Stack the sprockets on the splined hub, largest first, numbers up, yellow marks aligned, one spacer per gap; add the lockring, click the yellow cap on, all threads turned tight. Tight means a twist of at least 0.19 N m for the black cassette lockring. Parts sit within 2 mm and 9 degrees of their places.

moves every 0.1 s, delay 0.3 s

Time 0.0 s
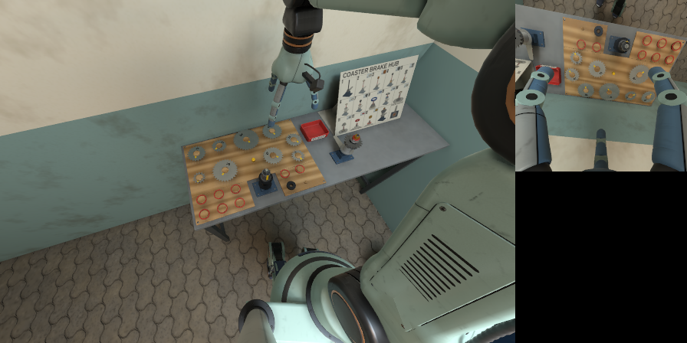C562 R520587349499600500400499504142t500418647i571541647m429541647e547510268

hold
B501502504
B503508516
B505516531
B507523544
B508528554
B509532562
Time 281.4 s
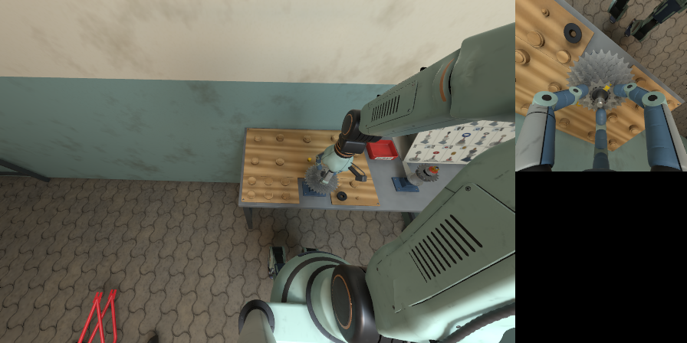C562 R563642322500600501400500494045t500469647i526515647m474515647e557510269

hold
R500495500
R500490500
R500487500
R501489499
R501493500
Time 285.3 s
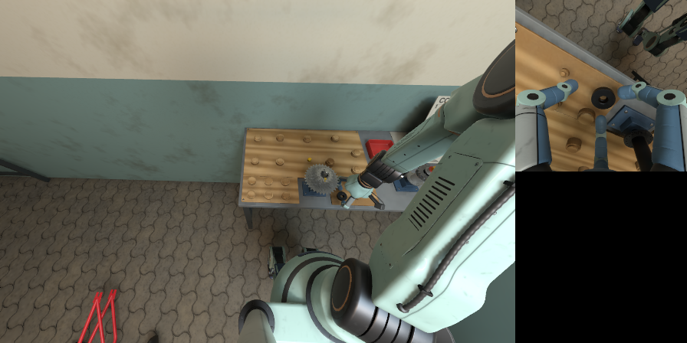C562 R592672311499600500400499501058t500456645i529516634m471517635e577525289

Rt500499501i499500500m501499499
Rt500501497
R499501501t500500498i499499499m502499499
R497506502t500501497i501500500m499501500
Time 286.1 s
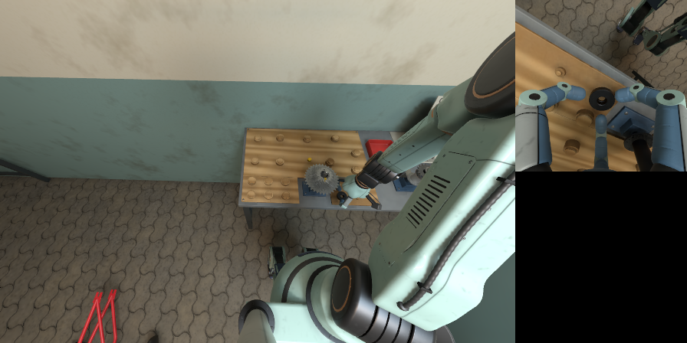C562 R591674311500600500400500501046t500467635i526515632m474515632e578527291

hold
hold
Rt500507500i493496500m507496500
Rt500501500i498499499m502499499
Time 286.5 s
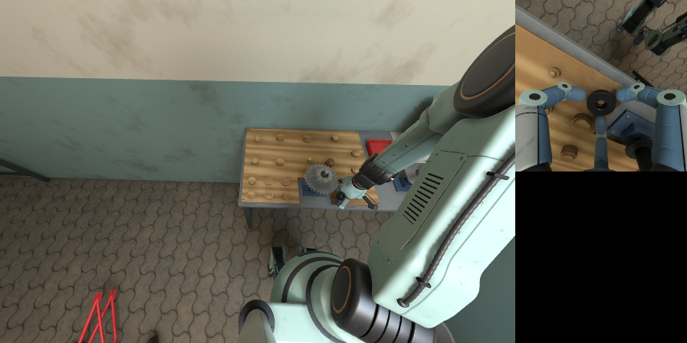C562 R590677312500600500400500501047t500468633i527515633m473516633e578530294

Rt500499500i499499500m501499500
Rt500506500i495498500m504497500
Rt500506499i496498500m504498500
Rt500506500
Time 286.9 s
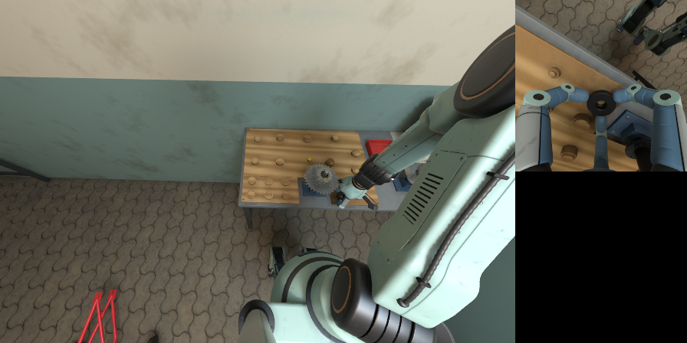C562 R591677312500600500400500501039t500472633i524513632m476514632e578530294

Rt500500499i499499499m502499499
Rt500502498i496497497m504497497
Rt500504497i493495496m507496496
Rt500505497i492495496m508496496
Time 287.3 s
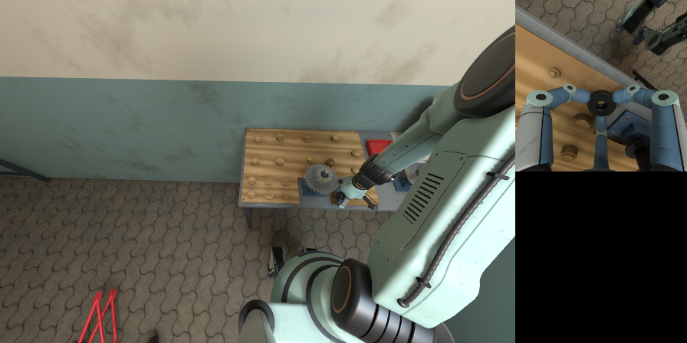C562 R591677312500600500400500501036t500474633i522513633m477513633e578530294

hold
Rm507496497
hold
hold
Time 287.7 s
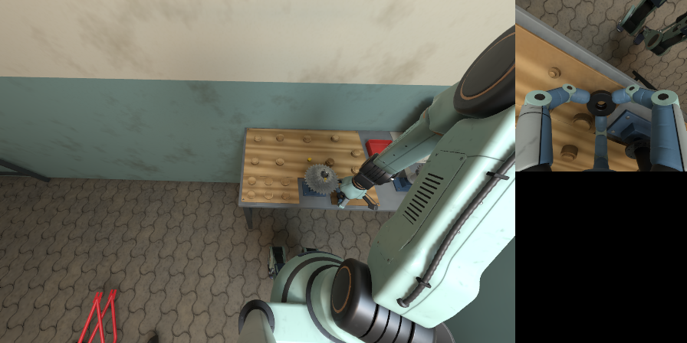C562 R591677312500600500400500501034t500474632i522512632m478512632e578530294

R500497500
R501494500
R504489498
R507483497
R507470497
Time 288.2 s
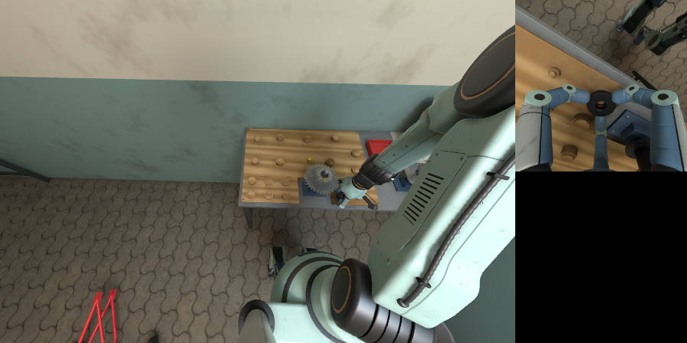C562 R590677312500600500400500500034t500474632i522512632m478512632e578529293

R506459498
R504453498499499500500
R501452499499498500500
R497451502499495500500
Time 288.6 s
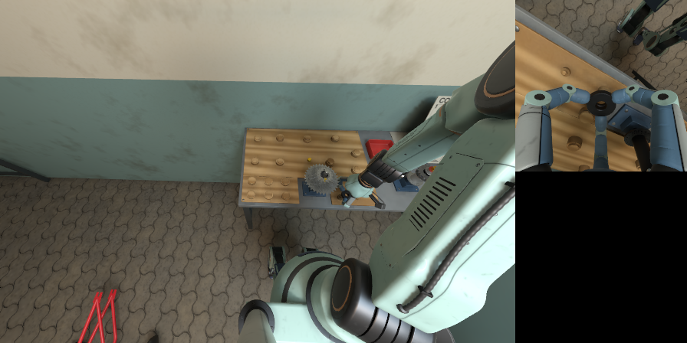C563 R593668311499600501400499500034t500474632i522512632m478512632e576523286

R491454504500493500500
R480463509500492501500
R470473513499491501500
R462486516499491500500
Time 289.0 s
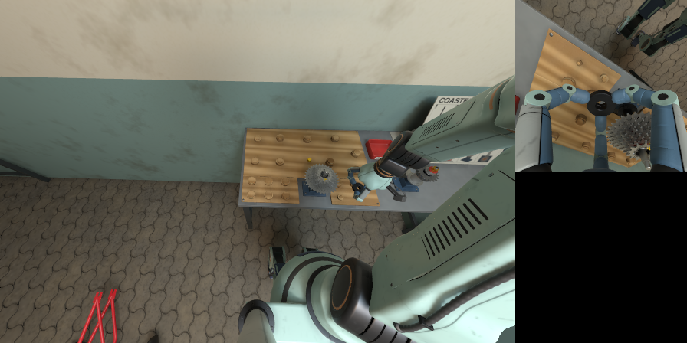C562 R593648311500600500400500497034t500474632i522512632m478512632e568512270

R457496518500492500500
R456502518500493501500
R458505517500493501500
R472509512
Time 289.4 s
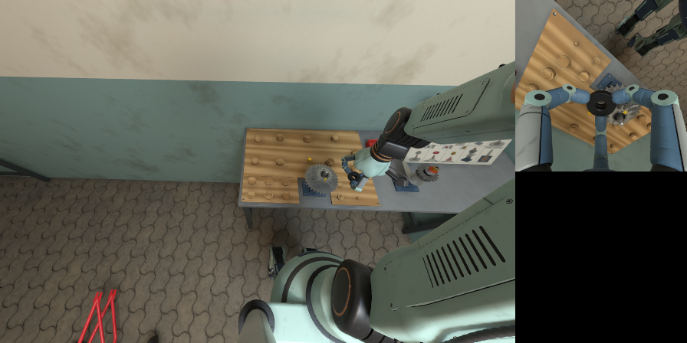C562 R581635316500600500401500484034t500474632i522512632m478512632e560508261

R487512506
R496511502
R499507501
hold
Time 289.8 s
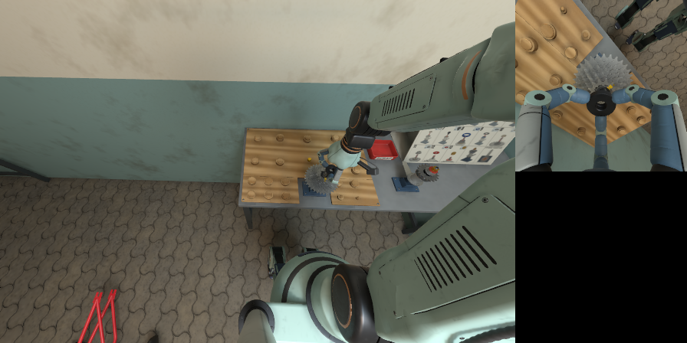C562 R565637322500600499403500475034t500474632i522512632m478512632e557509265

R500501500
hold
hold
hold
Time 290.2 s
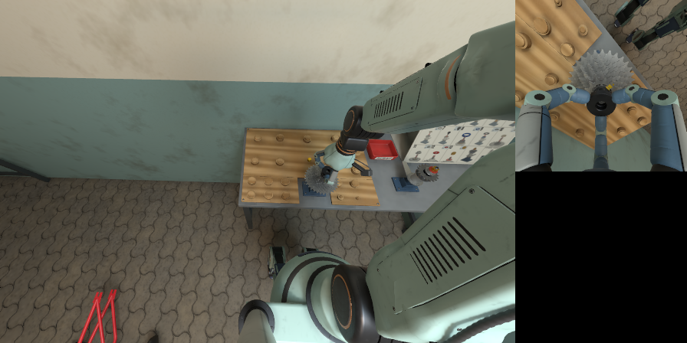C562 R564640322500600500403499475034t500474632i522512632m478512632e557510268

hold
R500501500
hold
R500502500
R500503500
R500504499
R500505499
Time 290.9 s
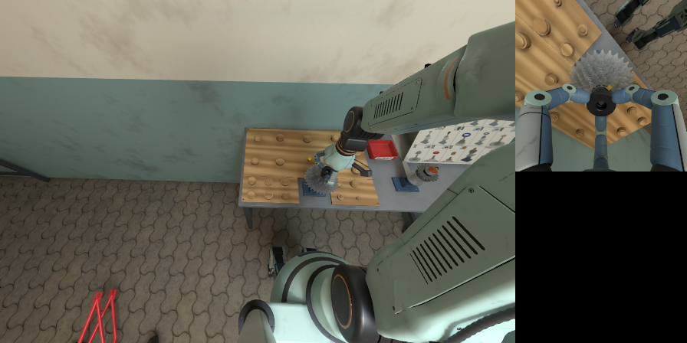C562 R564641322499600500403499475034t500474632i522512632m478512632e557510268

R500506500
R500506500
R500505500
R500504500
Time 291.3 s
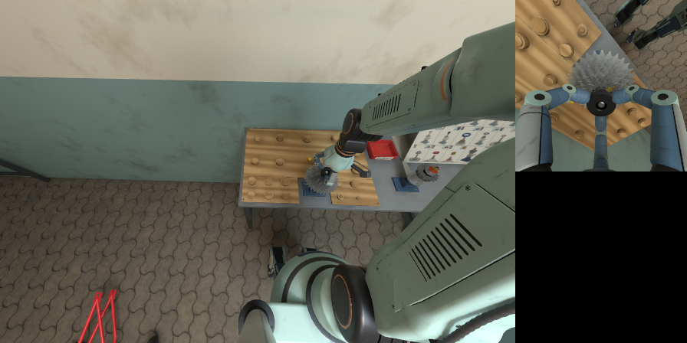C562 R564642322499600500403499475034t500474632i522512632m478512632e558511269

hold
R500501500
hold
hold
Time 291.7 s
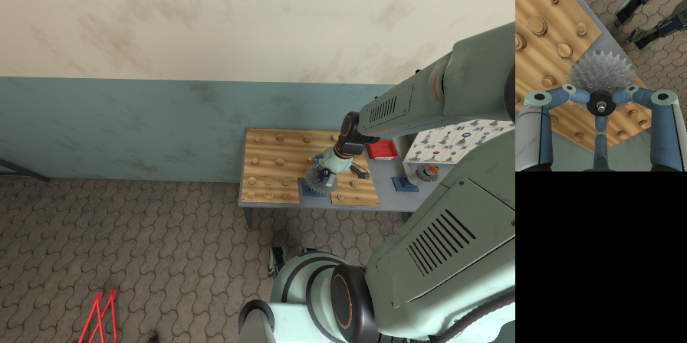C562 R564645322499600500403499475034t500474632i522512632m478512632e558512271

R500500500500522500500
R500500500500544500500
R500500500500553500500
R500500500500554500500t500504499i492497496m507496496
R500500500500554501500
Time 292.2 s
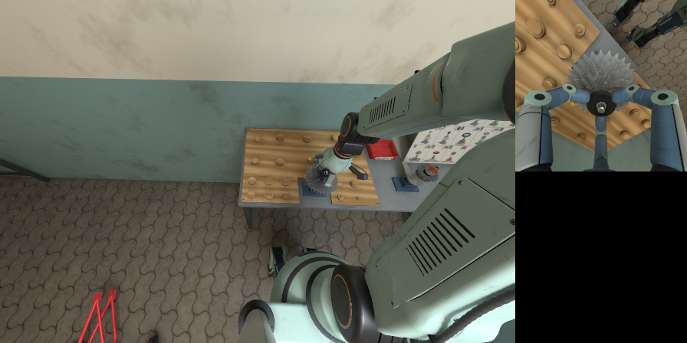C562 R564645322499600500401499487034t500474632i522512632m478513632e558512272

R500500500500554501500
R500500500500554500500
R500500500500554500500
R500500500500554500500
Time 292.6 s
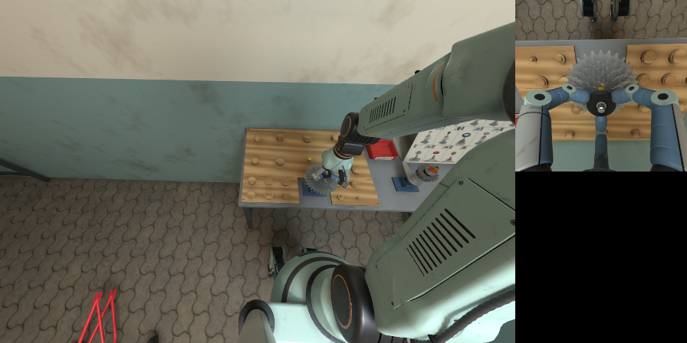C562 R564645322499600500422499562034t500474633i522512632m479513632e558512272

R500500500500554500500
R500500500500554501500
R500500500500554501500
R500500500500554500500
